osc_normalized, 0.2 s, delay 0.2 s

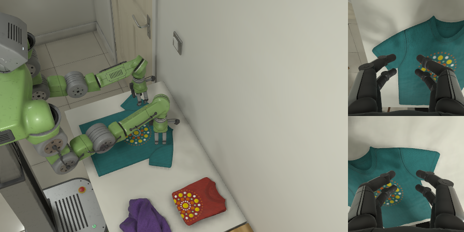R 570 -82 104, 0 0 -100, -36 -93 0, 44, tips 18 -30 147, 18 30 146, -18 30 146, -18 -30 146. L 564 183 103, -1 0 -100, 2 -100 0, 43, tips 18 30 146, 18 -29 146, -18 -29 146, -18 30 147. Base. Camera 134 -1045 1658, 28 54 -79, 91 -41 5

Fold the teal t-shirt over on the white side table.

[0.074, 0.015, -0.116, 0.011, -0.001, 0.165, 0.30, 0.000, 0.000, 0.000, 0.000, 0.000, 0.000, 0.000, 0.000, 0.000, 0.000, 0.000, 0.000, 0.076, -0.009, -0.116, 0.000, 0.000, 0.000, 0.31, 0.000, 0.000, 0.000, 0.000, 0.000, 0.000, 0.000, 0.000, 0.000, 0.000, 0.000, 0.000, 0.000, 0.000, 0.000]
